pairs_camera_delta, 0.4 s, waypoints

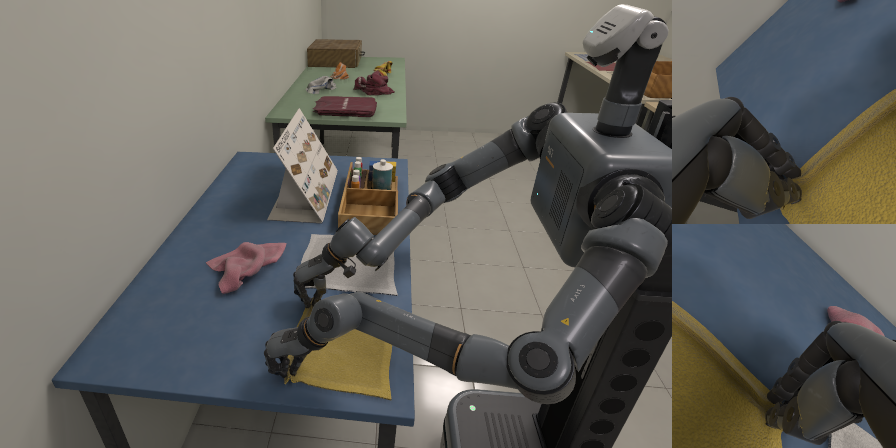R -67 199 1150, -1 86 51, -100 -3 4, 0, tips 17 35 124, 24 52 125, 6 49 125, -13 40 63. L -104 311 966, -3 84 53, 98 14 -17, 0, tips 16 -36 124, 24 -52 125, 6 -52 125, -13 -40 62. Base. Camera 789, -1 -85 -52

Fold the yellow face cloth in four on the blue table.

R: position x=+0 y=-11 z=-5 rotation rx=+0.2 ry=+0.1 rz=-0.1 thumb thumb_x=+3 thumb_y=+31 thumb_z=-13 index index_x=-2 index_y=-17 index_z=-7 middle middle_x=+0 middle_y=-12 middle_z=-7 ring ring_x=+0 ring_y=+0 ring_z=-4 | L: position x=+2 y=-8 z=-10 rotation rx=-0.2 ry=+0.1 rz=-0.4 thumb thumb_x=+4 thumb_y=-31 thumb_z=-14 index index_x=-1 index_y=+17 index_z=-7 middle middle_x=+0 middle_y=+12 middle_z=-7 ring ring_x=+0 ring_y=+0 ring_z=-4 | base forward=+0 left=+0 turn_left=+0.1
